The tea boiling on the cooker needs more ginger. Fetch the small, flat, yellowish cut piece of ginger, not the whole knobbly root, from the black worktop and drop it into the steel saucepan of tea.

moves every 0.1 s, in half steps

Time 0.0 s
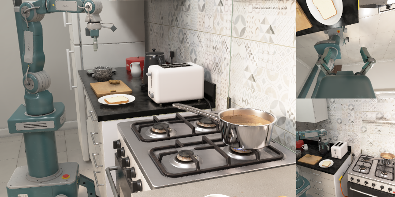C516 R436551650500600499512499401070

R497498500500500500469
R501506517
R505520543
R507534567
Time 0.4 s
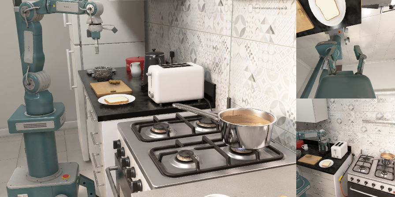C516 R437554656500600499512499401038

R507542583500498500500
R508548590
R509550592
R510550590
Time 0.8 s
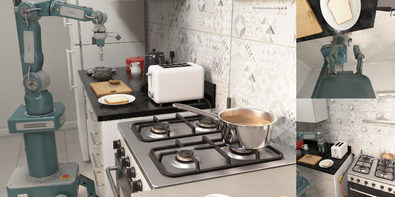C516 R439565675500600499513499401039

R511552588
R509554586503498500500
R509556586
R508560584
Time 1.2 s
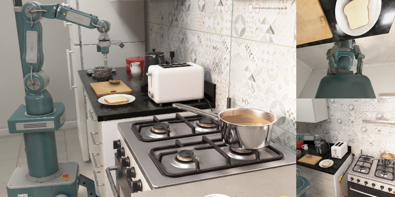C516 R442578694500600500514500401039

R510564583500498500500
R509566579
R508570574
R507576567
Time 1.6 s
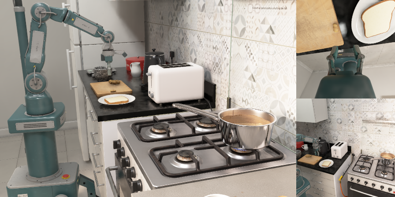C516 R444593711500600499515499401039

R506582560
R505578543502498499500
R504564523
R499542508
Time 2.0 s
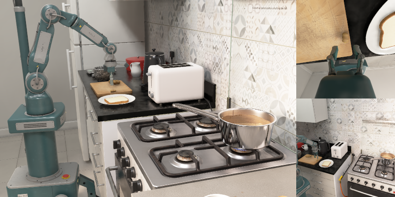C516 R445609720500600499516499401039

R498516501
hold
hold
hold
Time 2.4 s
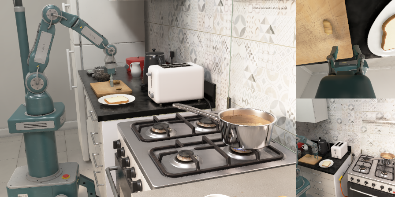C516 R445610720500600500516500401039

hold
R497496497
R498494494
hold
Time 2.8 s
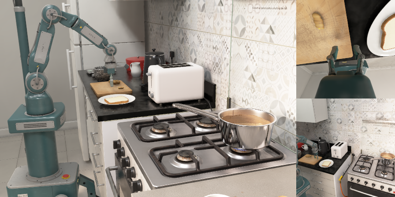C516 R445610719500600500516500401039

R497494497
hold
hold
R511498517500500500507
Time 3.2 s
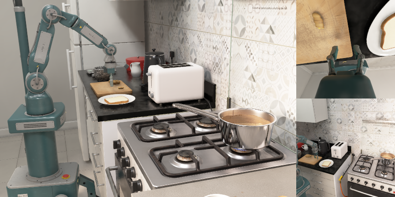C516 R445609720500600500516500401039

R524498538
R538500557
R542502566503502500500
R536512556
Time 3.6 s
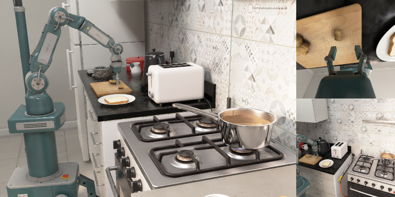C516 R454610733500600500515500401046

R524518538
R512524521
R504524505
R499520498
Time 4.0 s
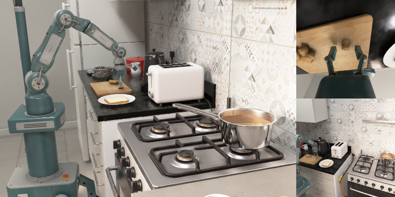C516 R456616737500600501515501401046

R497516497
R497512497
R499506498
R499502498
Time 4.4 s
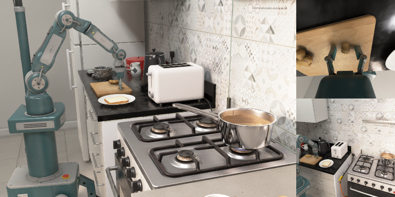C516 R456619737500600501515501401046

hold
hold
R497496497500500500470
hold
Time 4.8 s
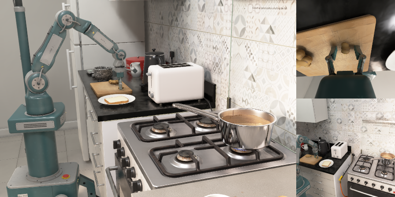C516 R456619736500600501515501401039

hold
hold
R498502501500500500500
hold
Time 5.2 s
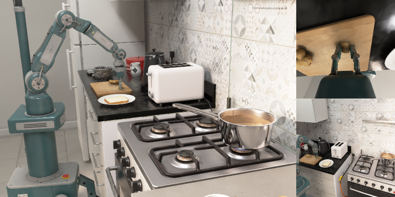C516 R456618736500600500515500401021

hold
R499502498500500500490
hold
hold
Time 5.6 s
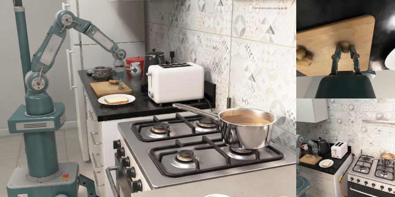C516 R456618736500600500515500401020

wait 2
R499476496
R501450492502502499500
R506424476500504494500
R512416461501506489500
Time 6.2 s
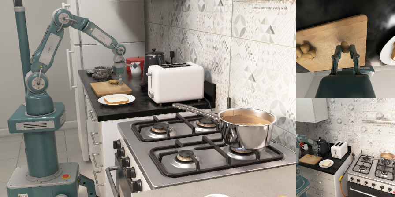C516 R457609734502600500514500401020

R515416446501508486500
R519426435500510487500
R522436424500510487500
R524444420501508486500
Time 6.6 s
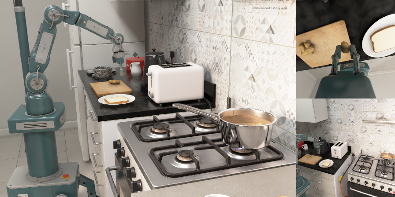C516 R461594721512599500507500400020

R523450415501508486500
R525456411498510486500
R526460410498510486500
R527464407500508484500
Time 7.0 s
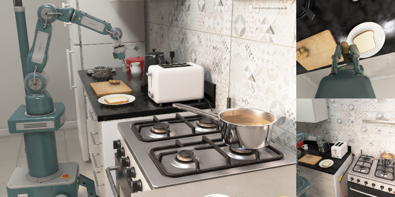C516 R467584702522598500500500400020

R527468407501508486500
R525470409500508487500
R523476418500508487500
R519482432499508490500
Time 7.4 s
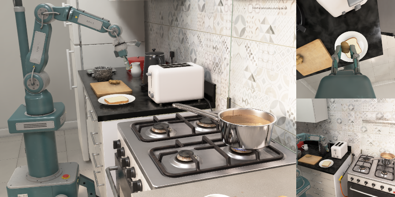C516 R473578683531595499495500400020

R509490461499504493500
hold
R499496498
hold
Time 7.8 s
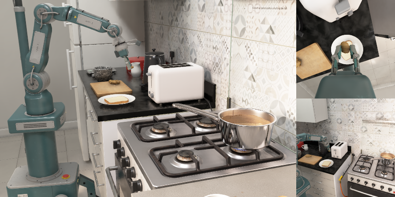C516 R474578678534594498493500400020

hold
B500497500
B500491501
B500485502
B500478503
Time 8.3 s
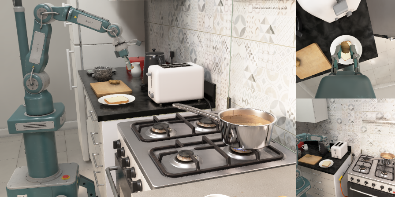C516 R474577676534594498493500400020

B501472503
B501467503
B501462504
B501457505
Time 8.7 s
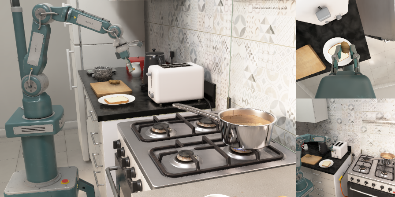C516 R477578663534594498494500400020

B501452506
B501448506
B501444506
B501440507
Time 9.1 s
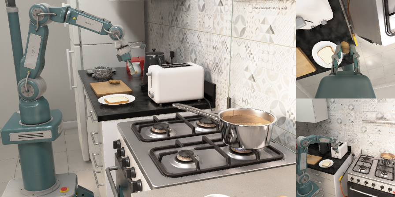C516 R480577643534594499496500400020

B501436507
B501432508
B502430508
B502429508
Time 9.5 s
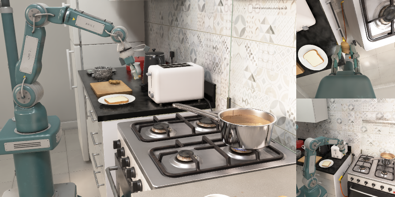C516 R486577618534594500498500400020

B502428508
B501427508
B501427508
B502427508
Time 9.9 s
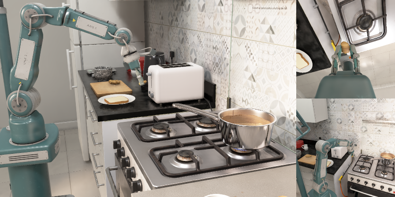C516 R492577590534594500501500400020

B502428508
B502429508
B501431508
B501433508
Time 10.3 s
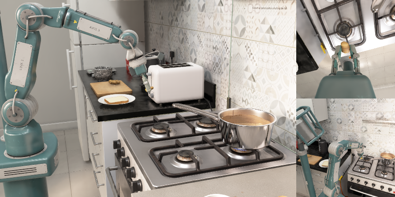C516 R499578563534594501503500400020

B501436507
B502438507
B502442507
B501447506
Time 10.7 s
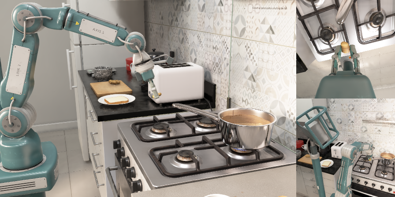C516 R506578539534594502505500400020

B501452505
B501457505
B501461505
B500466504
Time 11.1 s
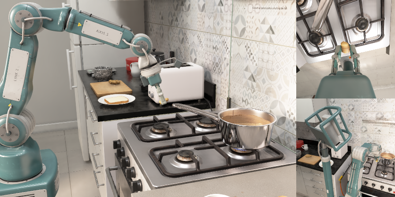C516 R511578522534594503507500400020

B500472503
B500478502
B500484502
B500490501
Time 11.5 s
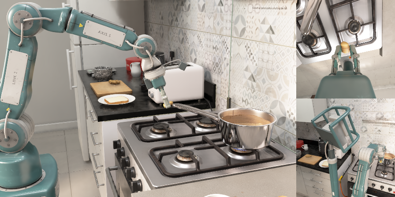C516 R514578513534594503508500400020

hold
hold
hold
R525498502
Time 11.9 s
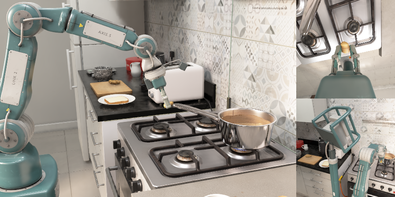C516 R514577513534594503508500400020

R557498502
R579500504
R589500506
R595504507
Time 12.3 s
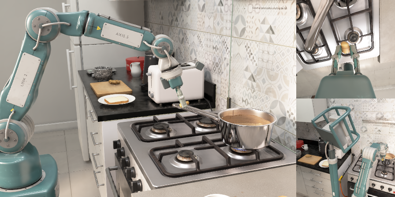C516 R530578514534594503508500400020

R595506507
R593508508
R593512508
R592518507
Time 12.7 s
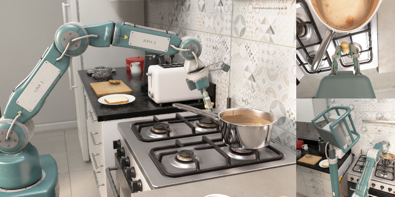C516 R551580516534594503508500400020

R589524506
R586534506
R575540505
R554540505
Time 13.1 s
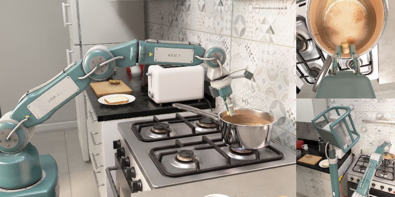C516 R570588517533594503508500400020

R530532501
R513516500
hold
R497496500
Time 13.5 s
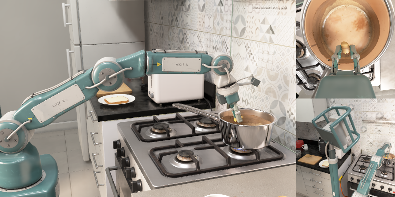C516 R574593518534594503508500400020

hold
R497496500500500500518
hold
hold
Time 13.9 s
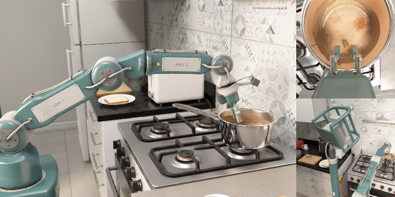C516 R574593518534594503508500400036

hold
R496494498500500500531
R487474497
R477448498
